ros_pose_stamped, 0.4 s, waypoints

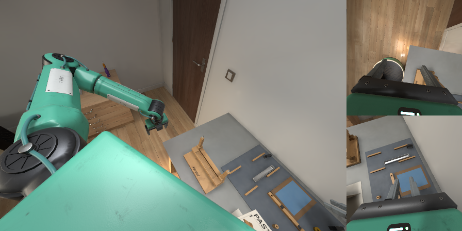R 545 -533 241, 45 44 -78, 74 -67 6, 28. L 416 342 312, 8 15 -99, 86 -51 -1, 97. Base. Head 32 50. Camera 119 41 933, 54 34 -77, 53 -85 0
right_pose: {position: {x: 0.5445, y: -0.5335, z: 0.2409}, orientation: {x: -0.857, y: -0.394, z: -0.314, w: 0.111}}
right_gripper: {position: 0.0277}
left_pose: {position: {x: 0.4163, y: 0.3415, z: 0.3124}, orientation: {x: -0.866, y: -0.493, z: -0.073, w: 0.045}}
left_gripper: {position: 0.0965}
base: {forward: 0.0000, left: 0.0000, turn_left: 0.000}
head: {pan: 0.562, tilt: 0.872}

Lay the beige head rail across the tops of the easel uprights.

right_pose: {position: {x: 0.4819, y: -0.5341, z: 0.0919}, orientation: {x: -0.839, y: -0.473, z: -0.237, w: 0.126}}
left_pose: {position: {x: 0.4170, y: 0.3417, z: 0.3125}, orientation: {x: -0.866, y: -0.493, z: -0.074, w: 0.047}}
